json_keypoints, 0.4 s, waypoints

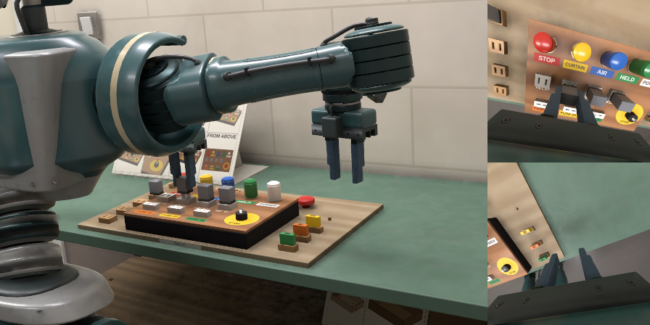R 385 -348 163, -1 0 -100, -17 -99 0, 39. L 422 64 102, -1 0 -100, 0 -100 0, 27. Base. Camera -730 -902 530, 79 55 -26, 55 -83 -9
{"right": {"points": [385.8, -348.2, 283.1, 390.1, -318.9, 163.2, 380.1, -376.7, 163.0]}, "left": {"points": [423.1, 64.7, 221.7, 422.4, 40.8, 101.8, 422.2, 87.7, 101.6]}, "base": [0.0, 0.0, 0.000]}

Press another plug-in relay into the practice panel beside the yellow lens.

{"right": {"points": [385.8, -348.2, 283.3, 390.1, -318.9, 163.4, 380.2, -376.7, 163.3]}, "left": {"points": [423.0, 64.9, 211.0, 422.5, 44.2, 91.1, 422.4, 84.9, 91.0]}, "base": [-0.2, -0.2, 0.000]}
